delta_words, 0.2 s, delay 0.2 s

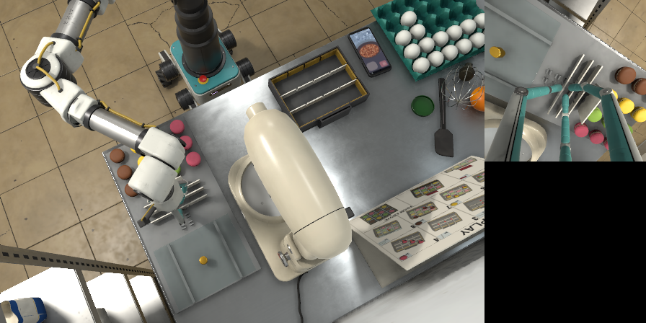R -215 1137 209, 0 100 0, -46 0 89, 15, tips 0 -14 199, 12 7 199, -12 7 200. Base. Camera 1189, -3 96 28, 100 3 0

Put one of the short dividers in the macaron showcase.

R right 1 down 12 away 1 open 1t500500500i500500500m499501500
